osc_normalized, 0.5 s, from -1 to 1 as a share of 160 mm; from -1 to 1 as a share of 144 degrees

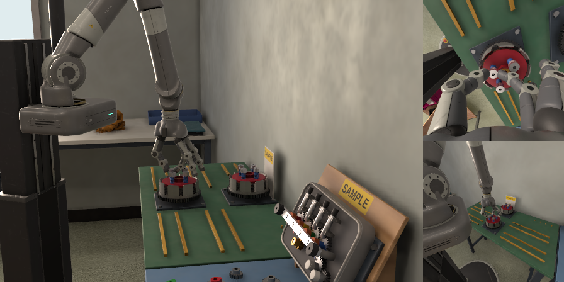R 335 207 121, 0 0 -100, 100 3 0, 14, tips 0 -20 175, 30 102 173, 0 17 177, -30 95 176. Base. Camera 1012 -1365 594, -31 93 -22, 95 32 -1

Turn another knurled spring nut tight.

[-0.001, -0.006, 0.004, 0.003, 0.001, -0.182, 1.00, 0.000, 0.000, 0.000, 0.000, -0.009, 0.004, 0.000, 0.000, 0.000, 0.000, 0.000, 0.000, 0.000, 0.000, 0.000]
